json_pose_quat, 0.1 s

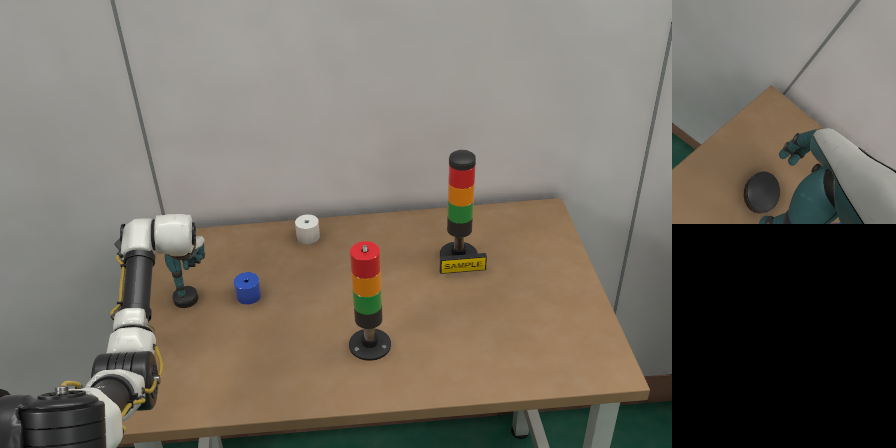R 692 -186 884, -1 4 -100, 99 11 -1, 70, tips 15 4 124, 24 89 126, 6 89 125, -10 41 65, -22 39 59. Base. Camera -618 -554 2021, 79 2 -61, -2 -100 -6
{"arm": {"position": [0.692, -0.186, 0.884], "rotation": [0.019, -0.665, -0.746, -0.013], "gripper": 0.070, "thumb": [0.015, 0.004, 0.124], "index": [0.024, 0.089, 0.126], "middle": [0.006, 0.089, 0.125], "ring": [-0.010, 0.041, 0.065], "little": [-0.022, 0.039, 0.059]}, "base": [0.000, 0.000, 0.000]}

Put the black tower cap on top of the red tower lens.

{"arm": {"position": [0.692, -0.186, 0.872], "rotation": [0.012, -0.655, -0.756, -0.013], "index": [0.024, 0.090, 0.126], "ring": [-0.010, 0.041, 0.066], "little": [-0.021, 0.039, 0.059]}}
